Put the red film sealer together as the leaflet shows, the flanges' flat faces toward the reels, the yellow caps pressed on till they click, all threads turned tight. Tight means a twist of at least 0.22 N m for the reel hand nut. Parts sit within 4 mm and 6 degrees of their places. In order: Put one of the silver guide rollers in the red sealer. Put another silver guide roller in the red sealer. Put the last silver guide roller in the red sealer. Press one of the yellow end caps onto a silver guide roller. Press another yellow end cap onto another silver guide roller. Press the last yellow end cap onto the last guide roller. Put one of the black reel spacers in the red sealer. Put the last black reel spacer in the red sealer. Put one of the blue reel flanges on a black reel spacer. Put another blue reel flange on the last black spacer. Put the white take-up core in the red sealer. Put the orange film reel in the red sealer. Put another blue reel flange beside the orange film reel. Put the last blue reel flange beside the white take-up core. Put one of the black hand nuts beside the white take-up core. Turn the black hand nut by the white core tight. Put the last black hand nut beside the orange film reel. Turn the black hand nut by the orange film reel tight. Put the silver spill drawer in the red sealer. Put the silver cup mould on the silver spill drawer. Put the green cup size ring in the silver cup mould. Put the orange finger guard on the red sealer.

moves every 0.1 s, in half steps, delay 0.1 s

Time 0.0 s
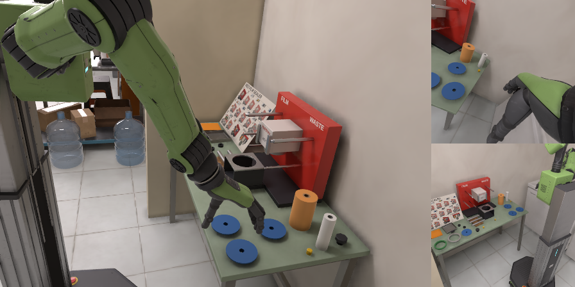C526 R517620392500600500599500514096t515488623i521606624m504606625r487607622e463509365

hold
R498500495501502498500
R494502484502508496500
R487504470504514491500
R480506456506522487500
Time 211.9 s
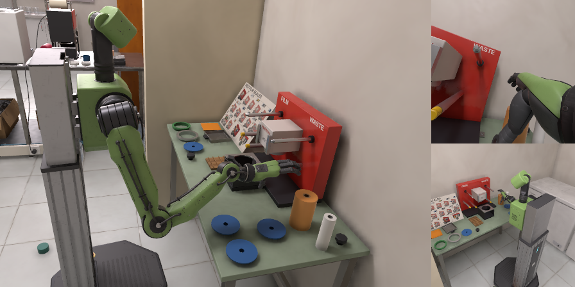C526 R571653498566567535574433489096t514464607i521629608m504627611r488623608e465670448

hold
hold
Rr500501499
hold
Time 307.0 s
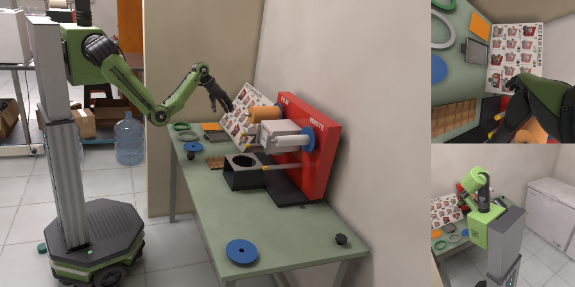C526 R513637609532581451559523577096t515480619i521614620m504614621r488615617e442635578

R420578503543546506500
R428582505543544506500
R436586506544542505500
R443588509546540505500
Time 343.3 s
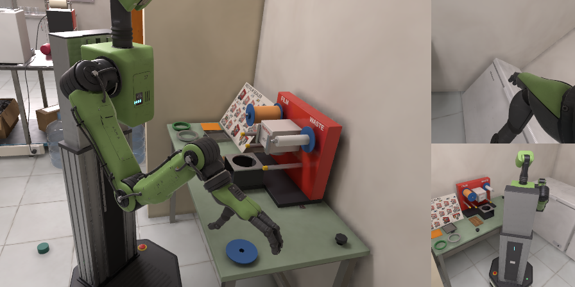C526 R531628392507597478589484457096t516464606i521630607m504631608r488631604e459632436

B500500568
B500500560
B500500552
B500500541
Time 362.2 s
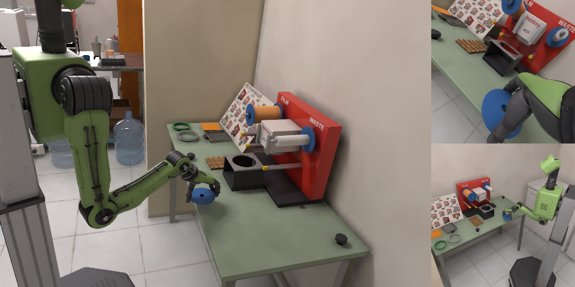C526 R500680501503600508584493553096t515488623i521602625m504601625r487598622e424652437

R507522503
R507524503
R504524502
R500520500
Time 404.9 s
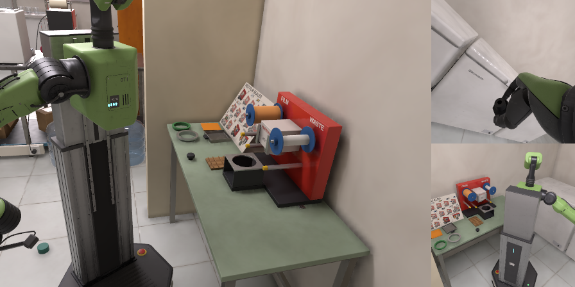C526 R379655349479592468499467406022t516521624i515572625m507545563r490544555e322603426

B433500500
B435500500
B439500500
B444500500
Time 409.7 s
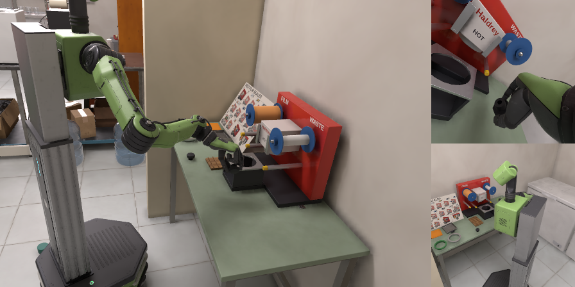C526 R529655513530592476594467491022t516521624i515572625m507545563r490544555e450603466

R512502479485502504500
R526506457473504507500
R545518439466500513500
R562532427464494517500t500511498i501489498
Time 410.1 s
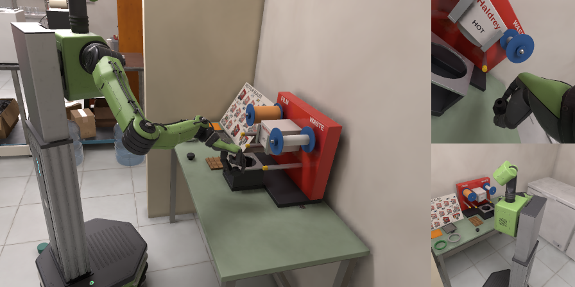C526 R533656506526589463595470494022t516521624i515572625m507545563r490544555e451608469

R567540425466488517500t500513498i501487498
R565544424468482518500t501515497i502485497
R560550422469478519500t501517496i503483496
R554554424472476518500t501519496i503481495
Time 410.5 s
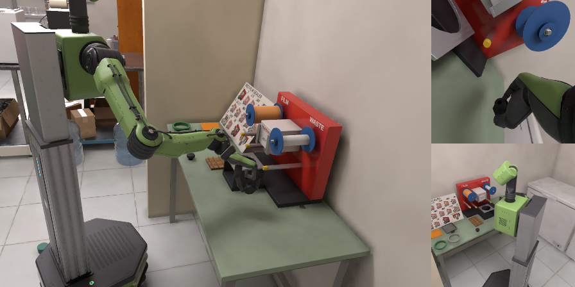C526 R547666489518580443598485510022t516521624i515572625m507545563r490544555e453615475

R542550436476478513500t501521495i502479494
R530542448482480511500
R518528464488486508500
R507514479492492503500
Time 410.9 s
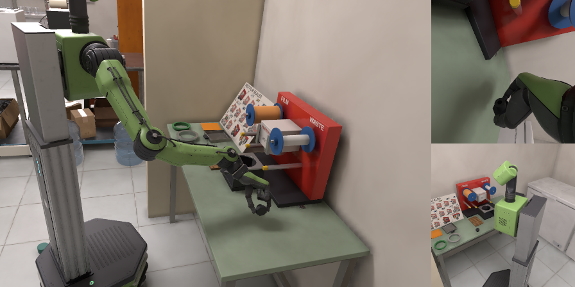C526 R555677475518572434597499525022t516521624i514571625m507545563r490544555e455618481

R501504492t501518496i503483496
Rt500512498i502489498
R500498500t500509498i502491498
hold
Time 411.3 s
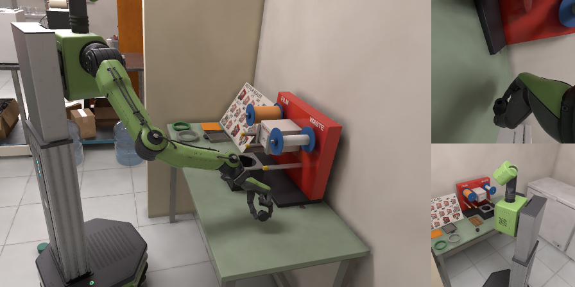C526 R555678474519571433596500528022t516521624i515572625m507545563r490544555e455618482

R500498500500498500500
hold
R500500500500500500500
hold
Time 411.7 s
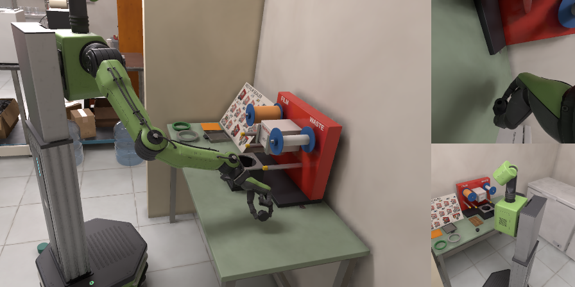C526 R556678473520571433596500528023t516521624i515572625m507545563r490544555e455618481

hold
hold
R500512500500496500500
R501524498500490500500
R501528498500488500500
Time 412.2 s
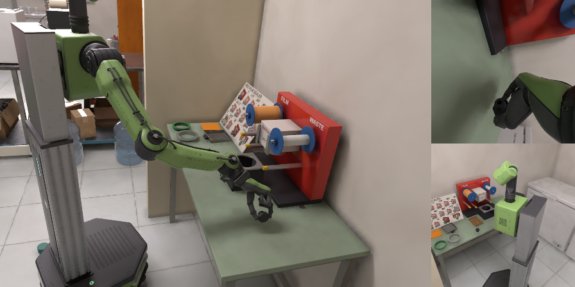C526 R556679473521571433595500531023t516521624i515572625m507545563r490544555e455619482

R500524500500488500500
R499522502501490498500
R498518499500492500500
R498514499500494500500
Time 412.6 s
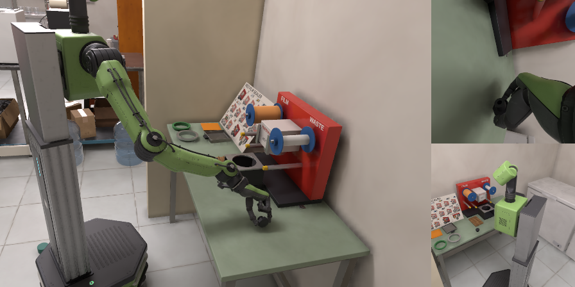C526 R556685473527571436592500539023t516521624i515572625m507545563r490544555e454621483

R500512500500494500500
hold
hold
hold
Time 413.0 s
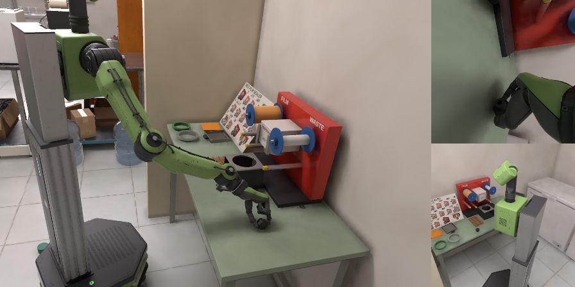C526 R556687473529571436591500541023t515520624i515572625m507545563r490544555e454621484

R500490500t502510499
R500478500499500497500
R498464499497500497500
R494456504500500496500
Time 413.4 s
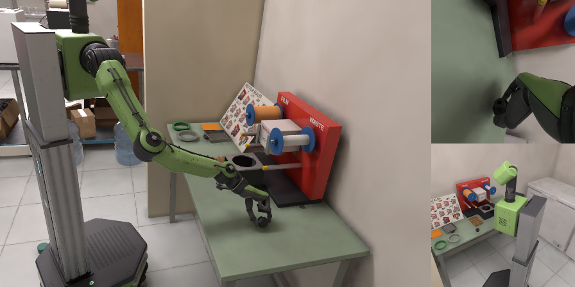C526 R556682473530570436591499541023t516520625i515572625m507545563r490544555e453619480

R476458524508494493500
R453470545516488494500
R435492561519482502500t500512498i501490498
R426512566517480506500t500514497i501488497
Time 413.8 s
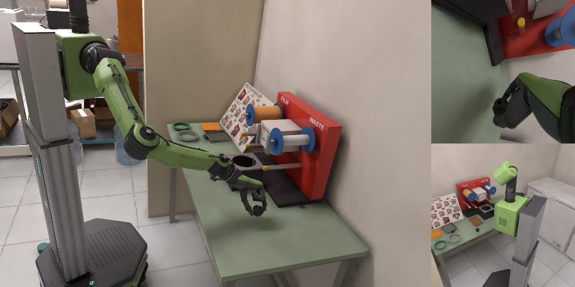C526 R548676482537575445587492548023t516521625i515572625m507545563r490544555e449609468

R435514556509478509500t500516497i501486497
R450508543500478509500t500518496i502484496
R470504524t501519496i503482496
R489502506499496502500t501517496i503484496
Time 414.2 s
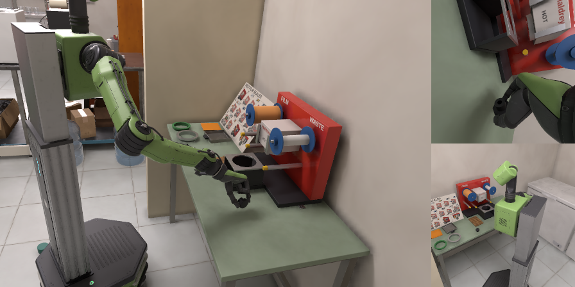C526 R538678492540578452580495559022t516521625i515571625m507545563r490544555e446605464

Rt501515497i502486497
R498500499t500509498i501491498
hold
R498492499e500492500
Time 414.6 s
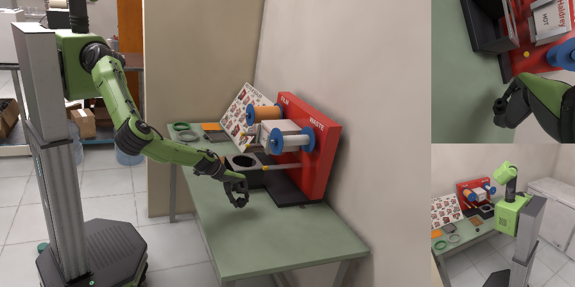C526 R537678492540579453580495560023t516521624i515572625m507545563r490544555e446604463

R498478499t500510498e500478500
R499464502e500466500
R499454502e503454497
R500448500e507442494
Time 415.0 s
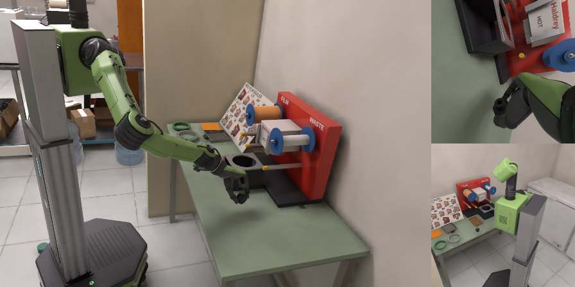C526 R537671492540579453580495560023t516521624i515572625m507545563r490544555e447597463

R500452500e506448496
R500462500e500462500
R500464500e497466501
R500462500e497464501
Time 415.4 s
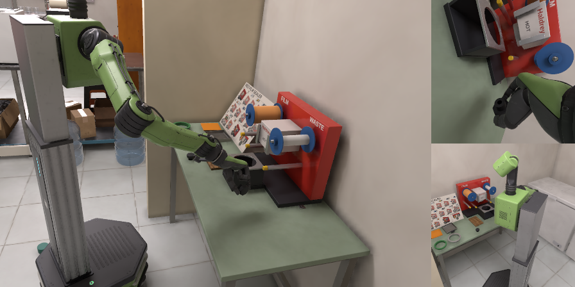C526 R537662492540579453580495560023t516521624i515572625m507545563r490544555e447587463

R500460500e500460500
R498462499e500462500
R497462501e500462500
R499462502e499464502
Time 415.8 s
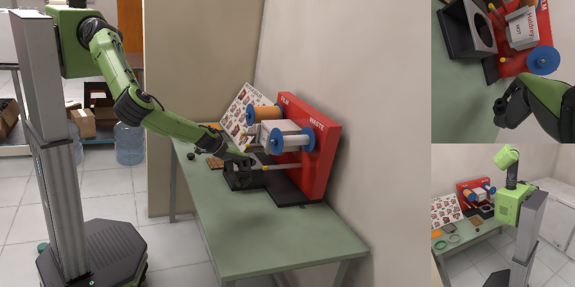C526 R537653492540579453580495560023t516521624i515572625m507545563r490544555e447578463

R500466500e497470503
R500476500e493482506
Re494494504
hold
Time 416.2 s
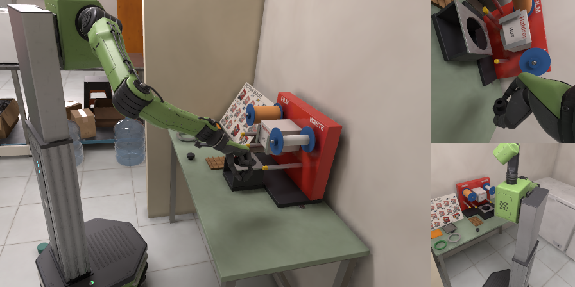C526 R537648492540579453580495560023t516521624i515572625m507545563r490544555e446574463

hold
hold
hold
R482506531495488502500
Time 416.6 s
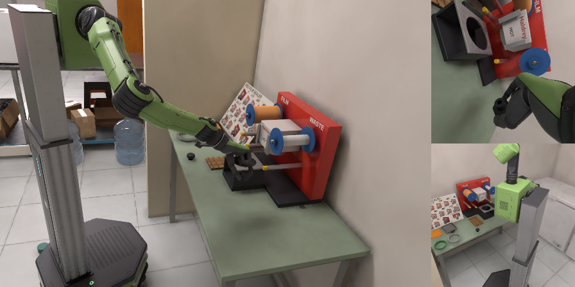C526 R537648492540579453580495560023t516521624i515572625m507545563r490544555e446574463

R463518562489474504500
R451526583488466503500
R446528596487462501500
R443528602487462499500
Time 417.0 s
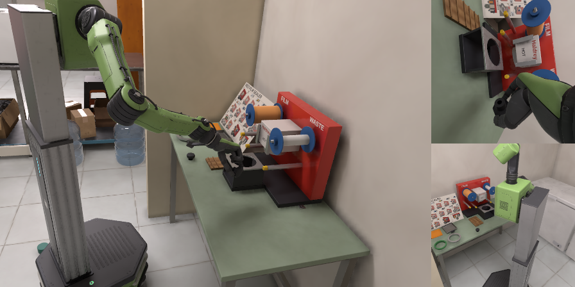C526 R530653506547576455567502574023t516521624i515572625m507545563r490544555e442581465

R440530603490464498500t501512498i501488498
R442534599493466497500t501514497i501486497
R443538597496468494500t501516497i502484497
R445542598500472496500t501514497i502487497
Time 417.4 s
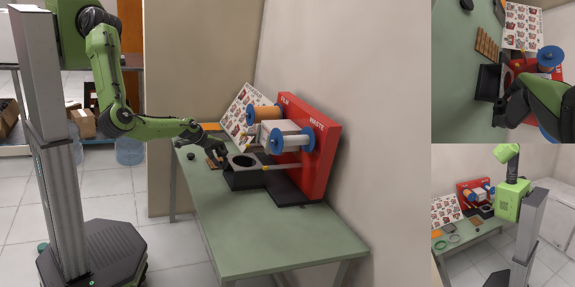C526 R517661531561571466542507590022t516521624i514571625m507545563r490544555e428601478

R446548596502476495500t501512498i502489498
R445552593505482498500t501514497i502487497
R444554589507486499500t501516497i502485497
R448548575507490499500t501518496i502483496
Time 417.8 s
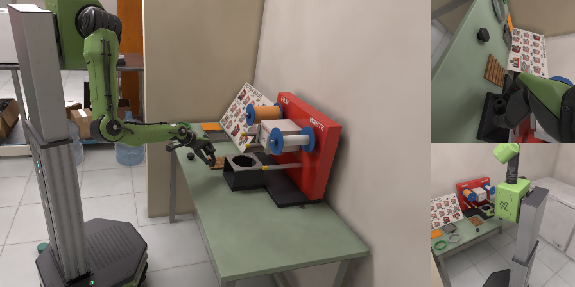C526 R506672552567571477529503596022t516521624i515571625m507545563r490544555e415614495

R458538560506492501500t501520495i502481495
R469524539t501521495i503480495
R481514522502498501500t501515497i503486497
R491506511t500509499i502491499
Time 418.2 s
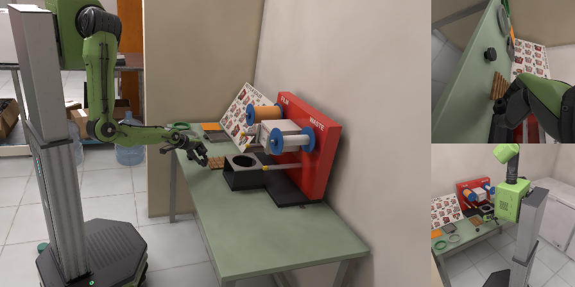C526 R500677562568571482525500597022t516521624i515572625m507545563r490544555e409618503

hold
hold
Ri501490498
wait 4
R500512500
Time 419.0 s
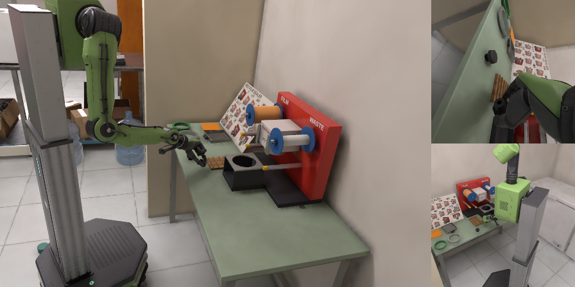C526 R500678562568571482525500597023t516521625i515572626m507545563r490544555e409618504

R500524500
R499526502
R499524502
R500522500
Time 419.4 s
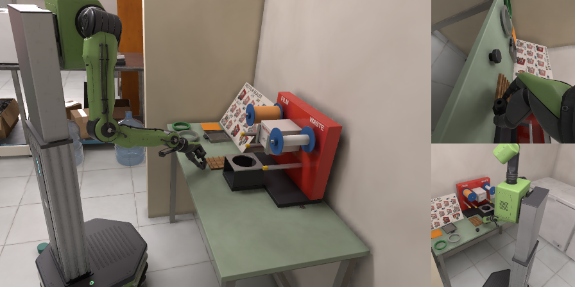C526 R500682562568572482525500597023t516521625i515572626m507545563r490544555e409619506

R500518500
R500514500
R500510500500500500500
R499506502
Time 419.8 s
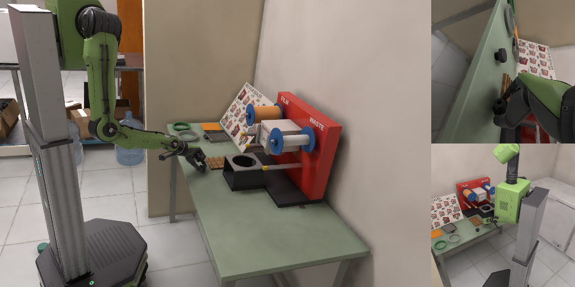C526 R500686562568571482525500597023t516521625i515572626m507545563r490544555e410619507

hold
hold
Rt502511498
Rt502508499i501493499
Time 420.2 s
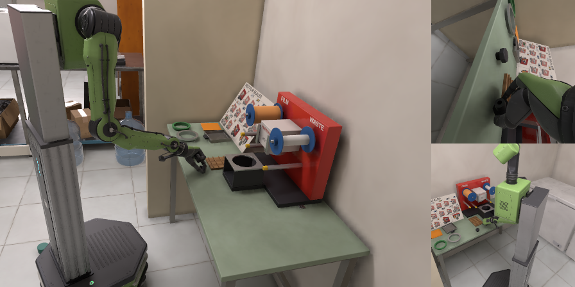C526 R500687562568571482525500597023t515521625i515572625m507545563r490544555e410619508

Rt500503500i500498500
Rt500499500i500501500
Rt500498500i500502500
Rt500497500i500503500
Rt500496500i500504500
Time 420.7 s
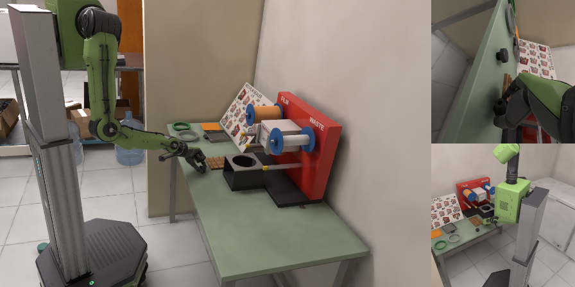C526 R499687562568572482525500597026t515518625i515574626m507545563r490544555e410619508

Rt500495500i500505500m500499505r500498504
R500498500t500497500m500499506r500499505
Rm500500506r500499505
Rm500500506r500499505
